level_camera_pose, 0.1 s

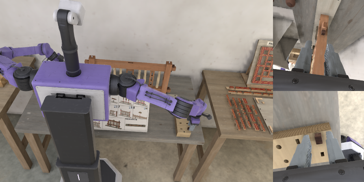R 452 1192 912, 0 100 0, -4 0 -100, 32. L -422 1025 1248, 64 76 -2, 4 0 100, 28. Base. Camera 1276, 5 69 72, 100 -7 0
R613798478500600500496500400032 L394756562564576498504500600028 B500500500

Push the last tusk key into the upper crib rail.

R613803478501600500496500400032
